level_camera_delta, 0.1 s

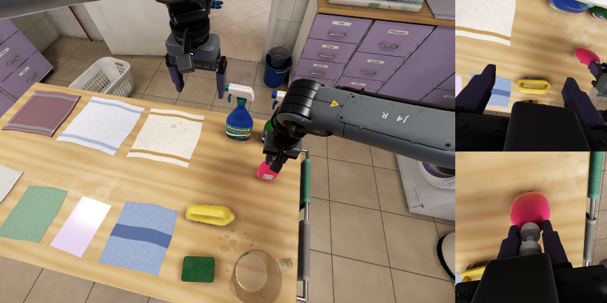R 151 553 266, 0 100 0, 98 0 -21, 31. L -66 333 356, 0 100 0, 98 0 -21, 94. Base. Camera 1572, 0 88 48, 100 0 0

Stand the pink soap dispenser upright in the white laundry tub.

R500500500500500500487 L500500500
